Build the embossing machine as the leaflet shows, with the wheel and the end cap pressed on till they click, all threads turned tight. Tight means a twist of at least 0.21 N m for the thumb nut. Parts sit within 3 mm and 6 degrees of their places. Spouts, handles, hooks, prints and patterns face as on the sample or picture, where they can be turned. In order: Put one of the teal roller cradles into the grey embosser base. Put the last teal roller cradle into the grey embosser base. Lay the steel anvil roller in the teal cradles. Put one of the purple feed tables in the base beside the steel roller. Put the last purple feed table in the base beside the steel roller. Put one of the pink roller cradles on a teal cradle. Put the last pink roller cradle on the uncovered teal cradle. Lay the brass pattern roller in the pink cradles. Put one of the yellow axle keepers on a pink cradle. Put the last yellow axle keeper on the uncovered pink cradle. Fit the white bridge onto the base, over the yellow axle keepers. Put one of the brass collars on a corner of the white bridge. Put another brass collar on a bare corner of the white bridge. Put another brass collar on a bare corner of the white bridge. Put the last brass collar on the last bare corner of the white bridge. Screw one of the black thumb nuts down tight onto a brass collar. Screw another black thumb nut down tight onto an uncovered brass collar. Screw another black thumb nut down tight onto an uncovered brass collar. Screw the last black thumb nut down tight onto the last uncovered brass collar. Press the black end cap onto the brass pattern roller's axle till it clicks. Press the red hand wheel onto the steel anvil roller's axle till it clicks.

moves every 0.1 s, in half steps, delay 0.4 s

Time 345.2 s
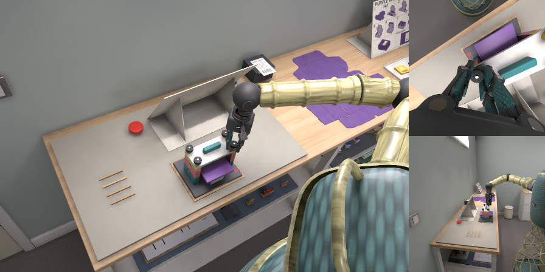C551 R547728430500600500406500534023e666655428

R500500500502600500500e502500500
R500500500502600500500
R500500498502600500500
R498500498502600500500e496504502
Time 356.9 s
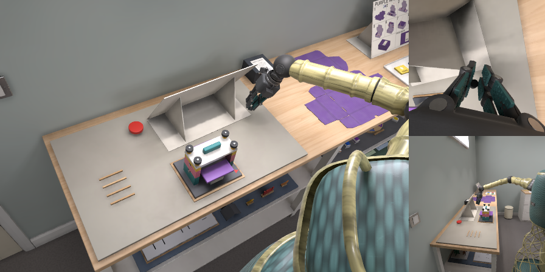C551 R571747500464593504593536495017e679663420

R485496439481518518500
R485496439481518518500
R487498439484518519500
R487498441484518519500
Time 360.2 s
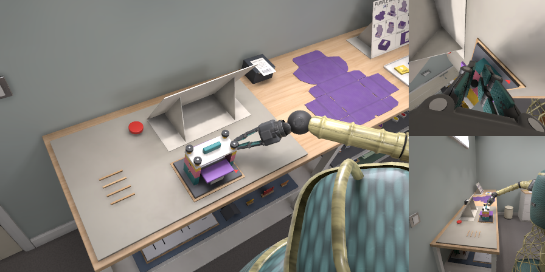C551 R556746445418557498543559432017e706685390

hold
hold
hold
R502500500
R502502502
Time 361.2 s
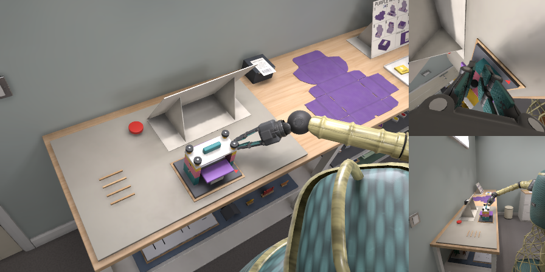C551 R556746446418557498543559431017e706685390

R494500497
R492500495
R489500493
R489498493
R489498493
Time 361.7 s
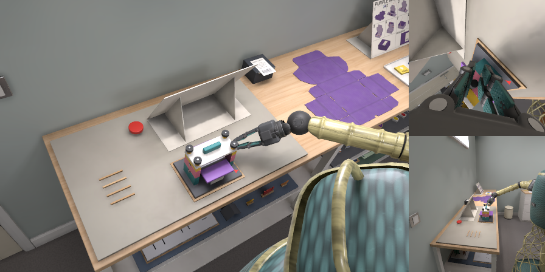C551 R556746446417556498542559432017e706685390

R489498493
R489500493
R489500493
R487500491
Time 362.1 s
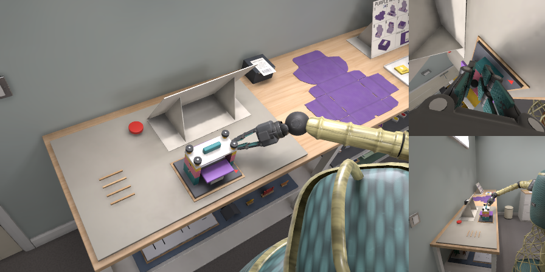C551 R554746444418557498542559432017e705684391

R487500491
hold
R489500493
R492500495
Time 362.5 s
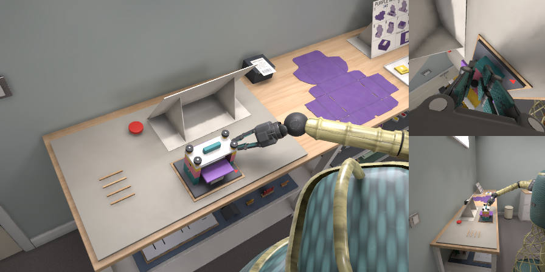C551 R553746444417556498542559431017e704684392

R496500496
R498500496
R502500498
R502500500
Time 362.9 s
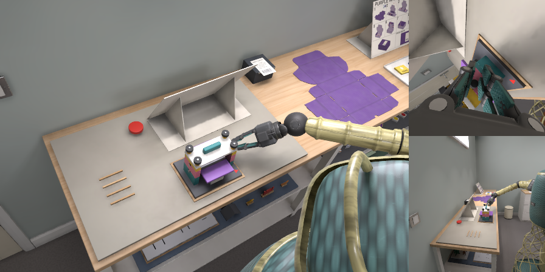C551 R553746444417556497542559431017e704683393

hold
hold
hold
hold
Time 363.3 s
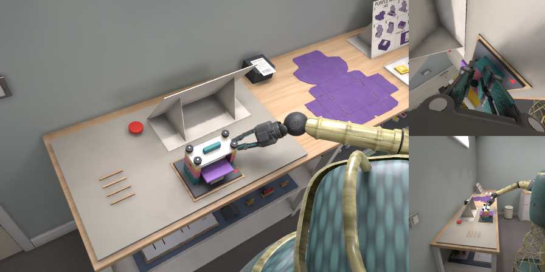C551 R553746444418557498543559432017e704683393

hold
hold
R502500500500500500513
hold
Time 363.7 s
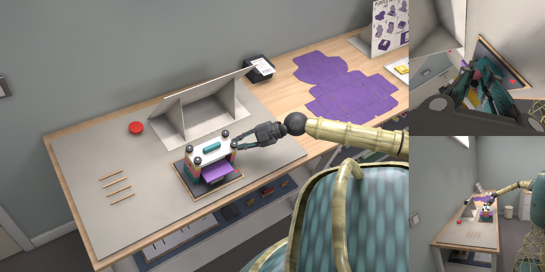C551 R553746444418557498543559432017e704684392

hold
hold
hold
R500492500
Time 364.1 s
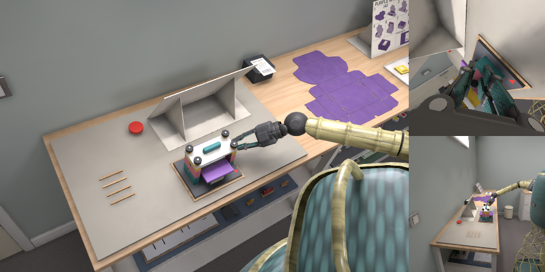C551 R553746444418557498543559432021e704684392

R504480502
R505458508
R505438512500500496540
R492420525503502490540
R477412534507502483540
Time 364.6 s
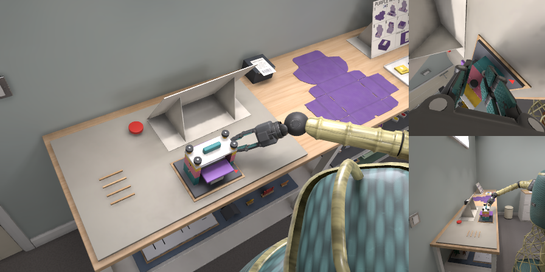C551 R553746444418557498543559432030e705684392

R463408541510500479534
R453410544512500477500
R452412546512502475500
R452414546512502475500
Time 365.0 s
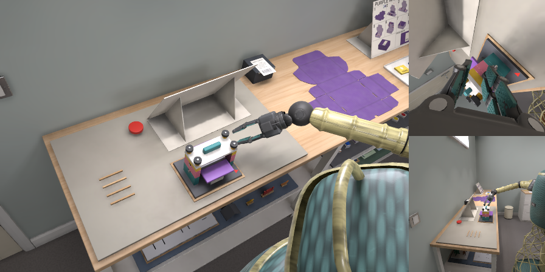C551 R554733447420560499544558432042e705684391

R452412546514502475500
R449414544514502473500
R439420543514502473500
R429430544516502473500
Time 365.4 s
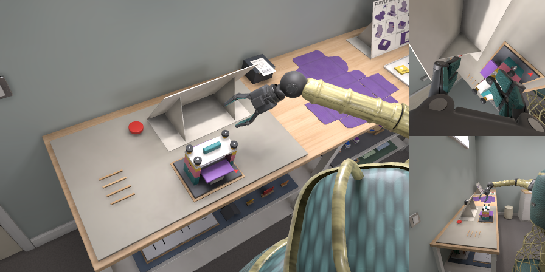C551 R545714457431572504554555436076e695674405

R419444541516502471500
R409456538516502471500
R400472532518502472500
R396486527518502474500e363430541
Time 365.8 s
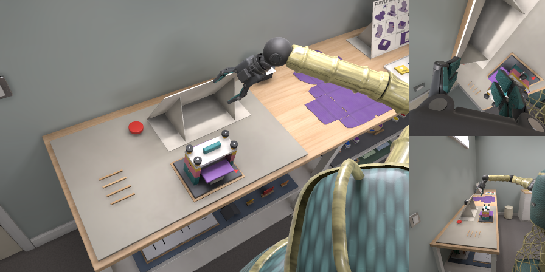C551 R534695467447584512564549441076e678658420

R394494525516502477500e360440534
R394500523516502477500e355442524
R394502523516502477500e353448516
R393502521518502476500e350458508
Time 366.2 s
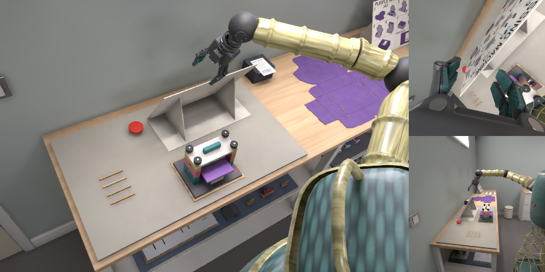C551 R515686476466591523573541445076e651639433

R393506521518502476500e348466501
R393508521518500474500e345470491
R401522514520500474500e348482486
R410540507522502474500e356496482
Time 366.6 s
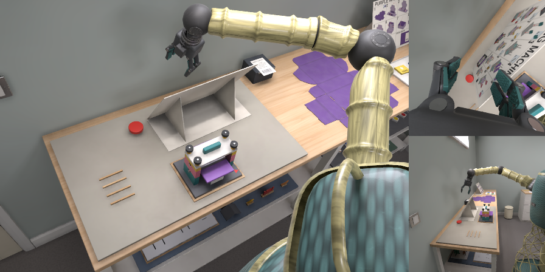C551 R492685482483593534579533448076e620626438

R428560498522502472500e368508479
R447580486522502472500e384520479
R466594477522500474500e404526482
R482604471520500476500e418532485
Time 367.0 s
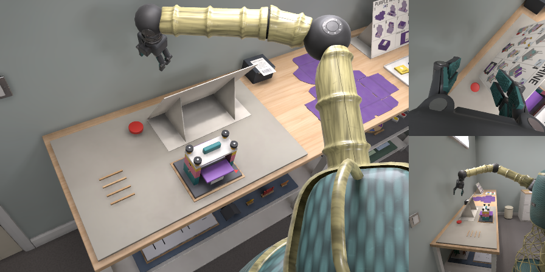C551 R469687486501589546584524451076e586620437

R491606469520500478500e425538486
R493604468518500478500e424542484
R493602466518502478500e420548481
R491600467518502480500e422554478
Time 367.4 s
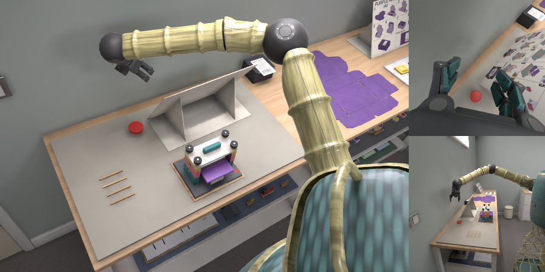C551 R457702484519578559587514452076e560623433

R493592468517500483500e430556480
R496580474515500483500e438554479
R496564480511500487500e450546482
R497552486507500493500e465536487
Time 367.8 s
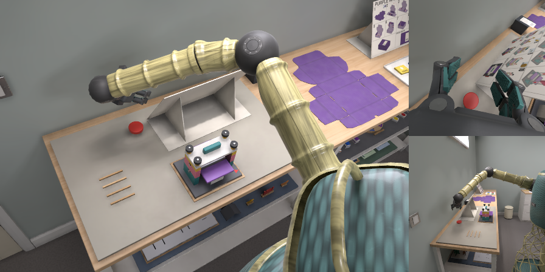C551 R455725477532565569588507453076e543633429

R499536492504500498500e481524494
R500524496e490516497
R500510500500500500500e498508500
hold
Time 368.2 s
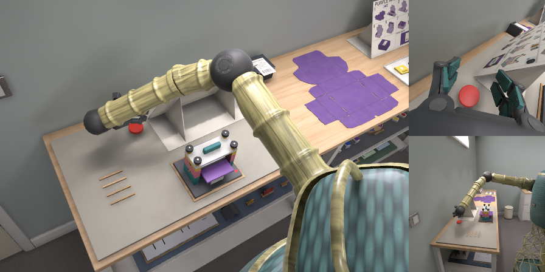C551 R454743471539552575588501453076e530644425

hold
hold
hold
R500508498
